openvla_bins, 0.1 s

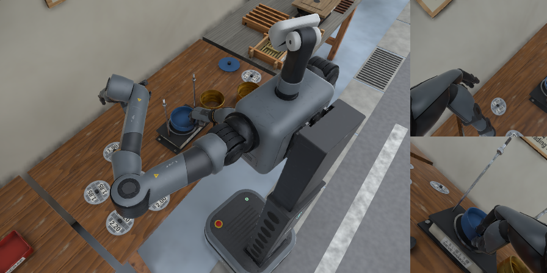R -55 -62 1476, -29 39 87, -83 -56 -3, 0, tips 17 36 123, 24 51 125, 6 51 123, -13 56 120. L -320 -111 1136, 0 58 82, 66 61 -43, 96, tips 17 13 122, 29 -106 123, 6 -107 125, -18 -107 121. Base. Camera 1274, 0 -58 -82

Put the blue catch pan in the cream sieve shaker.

126 130 130 126 130 127 0 128 128 128 128 128 128 128 128 128 128 128 128 128 128 128 128 128 128 255 128 128 128 128 128 128 128 128 128 128 128 128 128 128 128
